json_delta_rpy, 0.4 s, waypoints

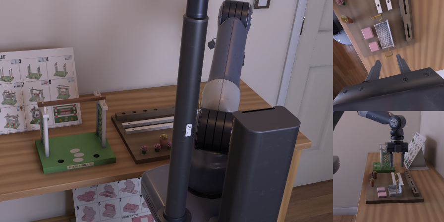R 565 -317 211, 0 0 -100, 100 2 0, 46. Base. Camera -956 584 1021, 80 -34 -49, -35 -93 8

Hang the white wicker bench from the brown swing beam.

{"arm": {"position": {"x": 0.7, "y": -2.7, "z": -47.9}, "rotation": {"roll": 0.0, "pitch": 0.0, "yaw": -0.5}}, "base": {"forward": 0.2, "left": -0.1, "turn_left": 0.0}}
